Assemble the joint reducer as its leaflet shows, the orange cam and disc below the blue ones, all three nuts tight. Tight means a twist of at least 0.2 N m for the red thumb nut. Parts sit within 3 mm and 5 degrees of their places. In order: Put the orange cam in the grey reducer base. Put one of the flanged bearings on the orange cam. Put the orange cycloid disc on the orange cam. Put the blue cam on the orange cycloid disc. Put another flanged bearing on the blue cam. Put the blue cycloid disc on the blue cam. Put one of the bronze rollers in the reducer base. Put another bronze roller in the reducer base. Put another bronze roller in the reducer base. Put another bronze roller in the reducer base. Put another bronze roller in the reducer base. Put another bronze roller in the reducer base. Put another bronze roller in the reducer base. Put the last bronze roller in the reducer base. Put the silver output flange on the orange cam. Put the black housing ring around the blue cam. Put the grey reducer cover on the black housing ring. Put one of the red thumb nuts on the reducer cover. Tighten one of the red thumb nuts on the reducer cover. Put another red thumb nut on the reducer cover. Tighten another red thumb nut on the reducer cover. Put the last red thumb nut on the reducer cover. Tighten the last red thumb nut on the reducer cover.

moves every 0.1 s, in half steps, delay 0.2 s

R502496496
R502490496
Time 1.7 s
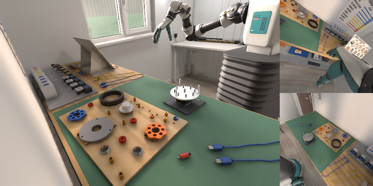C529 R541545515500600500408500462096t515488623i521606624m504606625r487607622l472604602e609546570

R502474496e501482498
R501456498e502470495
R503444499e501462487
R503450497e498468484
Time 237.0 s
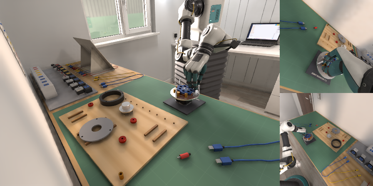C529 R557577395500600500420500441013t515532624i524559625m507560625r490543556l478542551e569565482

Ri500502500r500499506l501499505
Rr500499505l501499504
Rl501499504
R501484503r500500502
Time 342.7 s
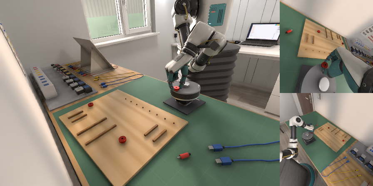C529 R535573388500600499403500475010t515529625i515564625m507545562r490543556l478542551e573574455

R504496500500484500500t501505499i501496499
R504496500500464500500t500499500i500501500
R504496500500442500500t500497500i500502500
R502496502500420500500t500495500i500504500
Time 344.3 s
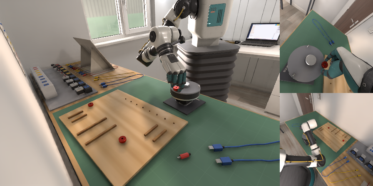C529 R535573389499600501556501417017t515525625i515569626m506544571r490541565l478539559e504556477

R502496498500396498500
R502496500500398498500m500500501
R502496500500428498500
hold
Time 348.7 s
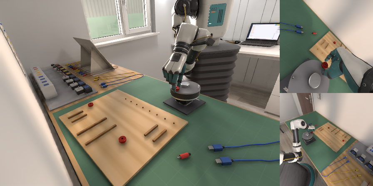C529 R535573388500600500451500413017t514525624i516569626m507545563r490542556l478542551e552579467

R504498502500414498500m500500506r500499505l500499503
R504498502500414498500m500500502l501498503
R504498502500412498500m500500502r500500504l500499503
R504496502500406498500m500500502
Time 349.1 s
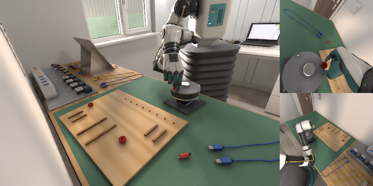C529 R535573388499600500510500401017t515524624i515569626m507544571r491540562l479540556e518569477

R504496500502400496500l500500502
R502496498502398496500m500500502r499500502
R500496498500398498500l500500501
R502496498498398498500r500500501
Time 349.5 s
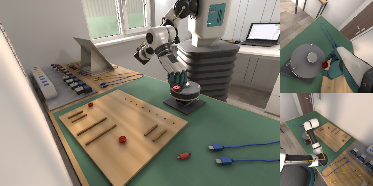C529 R535573389499600501577501436017t515524624i515569626m507543573r490540565l479539559e504555474

R502496500500398498500
R502496500500428498500
R502496500500468500500
hold
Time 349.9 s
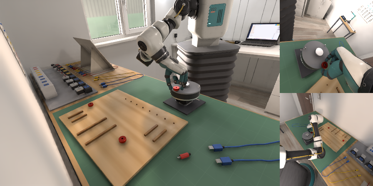C529 R535573388500600499600499492017t515524624i515569626m507543574r490540566l478539559e513556458

hold
hold
hold
hold
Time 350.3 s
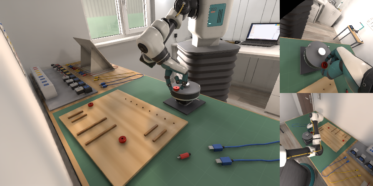C529 R535573388500600499600500499017t515524624i515569626m507543574r490540566l478539559e514557457

hold
hold
R502498502500502500500t500505500i500495500
R502498502500508500500
R502498502500518500500i500494500
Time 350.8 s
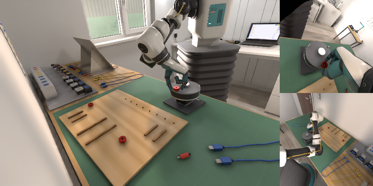C529 R535573388500600499600500498016t515525624i515568626m507543574r490540566l478539559e514557457

R502496502500534500500t501500500i500498500
R502498502500564500500t501505499i501495499m499500499r500500499
R502498502500592500500t501510498i501491497m500500497r500500497l501501498
R502498502500606500500t502514497i502487496
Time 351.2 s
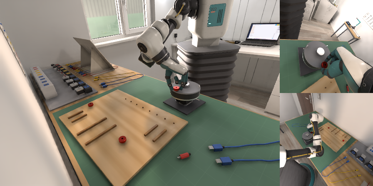C529 R535573388500600500598500480013t514527625i515565626m507543574r490540566l478539559e509556464

R502496502500608500500t502512497m500500497r500500497l501501497
R504496500498606500500t502512497i502486496m500500497r500500497
R504496500498602500500m500500497r500500497l500500498
R504496500498596502500m500500497r500500497l500500498
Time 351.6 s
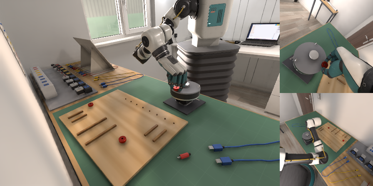C529 R535573388500600501560500420009t514530624i516564625m507543571r490540563l479540557e505558478

R502496500500590502500t503513496m500500497r500500497l500500498
R502496500500586502500
R504496500502588500500i501488496m500500497r500501497l500501498
R504496502502586500500
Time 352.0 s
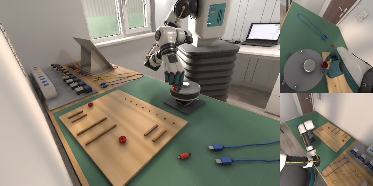C529 R535573388501600499498499400010t514529624i516563625m507544567r490540559l479540554e532576474

R504496502502590502500
R504496502502598502500m500501498r499501499l500501498
R504496500504604502500
R504496500504608502500
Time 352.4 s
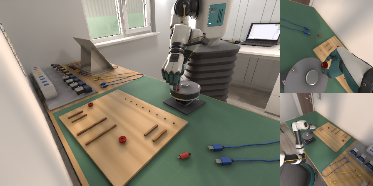C529 R535573388501600499440500420010t514529624i515563625m507544564r491541557l479541552e563579463

R506494500502588502500m500501499r500502499
R504494500500546502500
hold
R504494502
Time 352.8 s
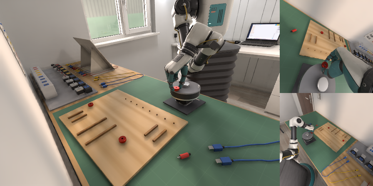C529 R535573388500600499404500473010t513529624i515564625m507545563r490543556l478542551e573575455

hold
Rt503508498i501492498
R504496500500494500500t501503499i500497499
R504496500500486500500t500499500i500501500
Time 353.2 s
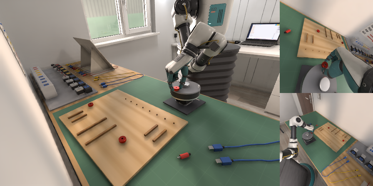C529 R535573388500600500403500475011t513529624i515564625m507545562r490543556l478542551e573575455

R502496502500464500500t500497500i500503500
R502496502500442500500t500496500i500503500
R502496502500420500500
R502496502500406500500m500499502r500499501l500499501
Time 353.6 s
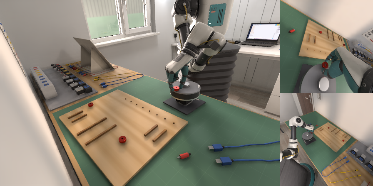C529 R535573388500600500412500453015t513526624i515567625m507545562r490543556l478542551e571576458

R502496504500406500500t501499500i500501500m500499506r500499502
R500496502498410500500r500498506l500499504
R502496502498414500500m500500506r500499504l501499504
R502498502500416500500m500500502r500499507l501499506
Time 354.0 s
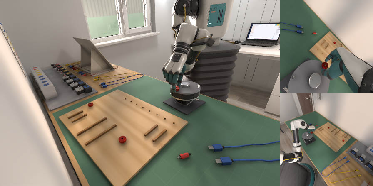C529 R535573388500600500452500413017t514525624i515569625m507544566r490542557l478541552e552579467

R504498502500414498500m500500502r500499505
R504498502500412498500t501500501m499500502l500499504
R504498504500412498500l500500502
R504498502502406498500m500500502r500500501l500500501
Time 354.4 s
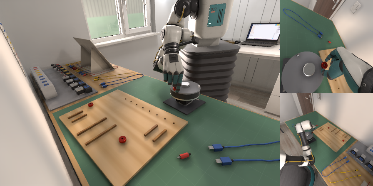C529 R535573388499600500518500402017t514524624i515569625m507544570r490540565l479539558e519569477

R504496500502402496500m500500502
R502494498500398496500m500500502
R500496498500398498500m500500502
R502496498500396498500m500500502
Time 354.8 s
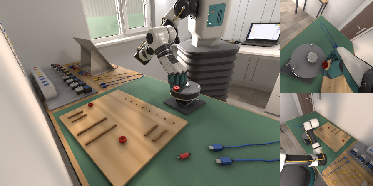C529 R535573389499600500570501429017t515524625i515569625m506544572r490540566l478539559e504555474

R502496498500398498500
R504496500500428498500
R502496502500466500500
hold
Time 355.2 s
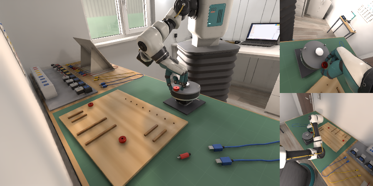C529 R535573388500600499600500491017t515524625i515569625m506544574r490540566l478539559e513557458

hold
R502496502
R504496500502502500500t500507500i500495500
R504498500502504500500
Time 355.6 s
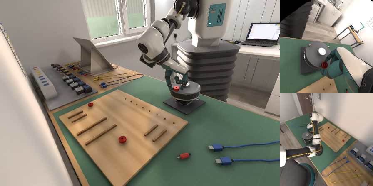C529 R535573388500600499600500499017t515524625i515569625m506544574r490540566l478539559e514557457

R502498502500510500500i500494500
R502498502500520500500t500501499i501494500
R502498502500540500500t500507498i500495499
R502498502500572502500t501512497i501491497m500500497r500500498l500500498
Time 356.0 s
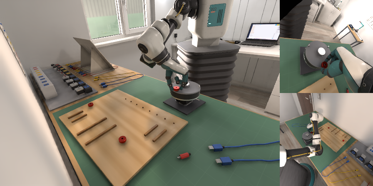C529 R535573388500600500600500494012t515528625i515565626m506544574r490540566l478539559e513557459

R500498502500598502500t502517496i501488496r500500497l501500497
R502496504498608500500i502488496m500500497
R504496502498610500500t504514496m500500497r500500497l501501498
R504496500498606500500m500500497r500500497l501500498
